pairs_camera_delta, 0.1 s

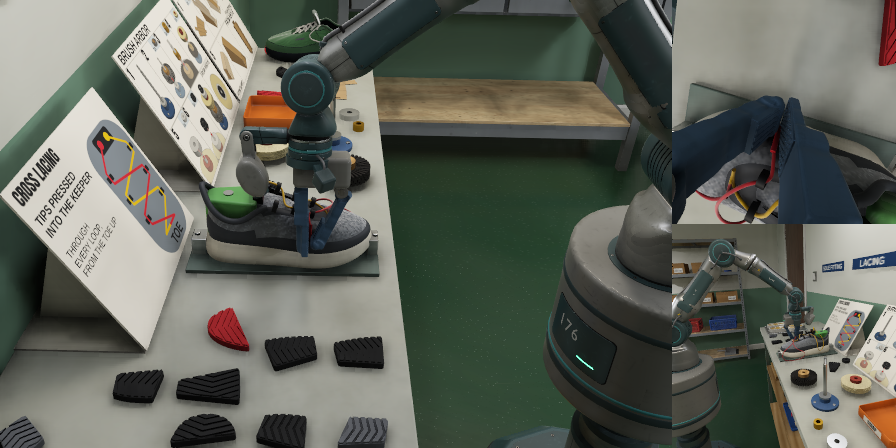R -42 34 1030, -3 92 39, -100 -2 -4, 2. Base. Camera 1502, 2 -84 -54

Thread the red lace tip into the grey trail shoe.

position x=+0 y=+2 z=-9 rotation rx=-0.3 ry=+0.8 rz=+0.4 grip=-2
